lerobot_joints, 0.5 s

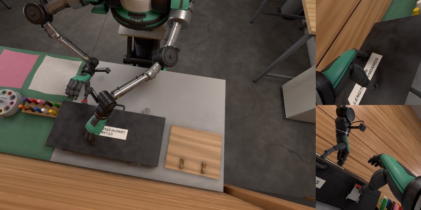R joints 76 68 -115 122 -60 -81 127, 519 -237 929, 93 -4 -36, 36 -1 93, 91, tips 15 -7 124, 21 99 125, 4 99 125, -13 100 122, -28 99 105. L joints 77 -6 -56 46 45 -61 6, 658 -112 906, 3 0 -100, -80 60 -3, 96, tips 15 11 122, 21 -106 124, 4 -107 125, -13 -107 121, -28 -105 102. Torso joints 233. Base. Camera 789 183 1687, -35 -3 -94, -12 99 1
{"right_j1.pos": 75.8, "right_j2.pos": 67.7, "right_j3.pos": -114.8, "right_j4.pos": 121.6, "right_j5.pos": -60.0, "right_j6.pos": -80.7, "right_j7.pos": 126.8, "right_grip.pos": 95, "right_thumb_x.pos": 14.8, "right_thumb_y.pos": -6.7, "right_thumb_z.pos": 123.8, "right_index_x.pos": 21.2, "right_index_y.pos": 99.1, "right_index_z.pos": 125.2, "right_middle_x.pos": 4.0, "right_middle_y.pos": 99.4, "right_middle_z.pos": 125.2, "right_ring_x.pos": -12.5, "right_ring_y.pos": 99.6, "right_ring_z.pos": 121.6, "right_little_x.pos": -27.6, "right_little_y.pos": 99.4, "right_little_z.pos": 104.8, "left_j1.pos": 77.3, "left_j2.pos": -5.9, "left_j3.pos": -56.2, "left_j4.pos": 46.1, "left_j5.pos": 45.4, "left_j6.pos": -60.7, "left_j7.pos": 5.8, "left_grip.pos": 100, "left_thumb_x.pos": 15.3, "left_thumb_y.pos": 10.8, "left_thumb_z.pos": 121.9, "left_index_x.pos": 20.9, "left_index_y.pos": -105.6, "left_index_z.pos": 124.3, "left_middle_x.pos": 4.0, "left_middle_y.pos": -106.7, "left_middle_z.pos": 125.1, "left_ring_x.pos": -12.7, "left_ring_y.pos": -107.0, "left_ring_z.pos": 121.1, "left_little_x.pos": -28.3, "left_little_y.pos": -104.6, "left_little_z.pos": 102.1, "t1.pos": 233.3, "forward.pos": 0.0, "left.pos": 0.0, "turn_left.pos": 0.0}

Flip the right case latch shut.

{"right_j1.pos": 76.1, "right_j2.pos": 66.8, "right_j3.pos": -114.0, "right_j4.pos": 119.7, "right_j5.pos": -59.1, "right_j6.pos": -79.6, "right_j7.pos": 127.4, "right_grip.pos": 82, "right_thumb_x.pos": 15.5, "right_thumb_y.pos": -4.5, "right_thumb_z.pos": 124.6, "right_index_x.pos": 21.1, "right_index_y.pos": 99.1, "right_index_z.pos": 125.2, "right_middle_x.pos": 4.1, "right_middle_y.pos": 99.6, "right_middle_z.pos": 125.1, "right_ring_x.pos": -12.5, "right_ring_y.pos": 99.4, "right_ring_z.pos": 121.5, "right_little_x.pos": -27.5, "right_little_y.pos": 99.4, "right_little_z.pos": 104.8, "left_j1.pos": 77.3, "left_j2.pos": -7.5, "left_j3.pos": -56.3, "left_j4.pos": 42.1, "left_j5.pos": 46.0, "left_j6.pos": -59.7, "left_j7.pos": 4.4, "left_grip.pos": 100, "left_thumb_x.pos": 18.1, "left_thumb_y.pos": 8.0, "left_thumb_z.pos": 122.3, "left_index_x.pos": 20.9, "left_index_y.pos": -105.6, "left_index_z.pos": 124.5, "left_middle_x.pos": 4.0, "left_middle_y.pos": -105.9, "left_middle_z.pos": 126.3, "left_ring_x.pos": -12.7, "left_ring_y.pos": -107.1, "left_ring_z.pos": 121.1, "left_little_x.pos": -28.2, "left_little_y.pos": -104.7, "left_little_z.pos": 102.2, "t1.pos": 232.6, "forward.pos": 0.0, "left.pos": 0.0, "turn_left.pos": 0.0}
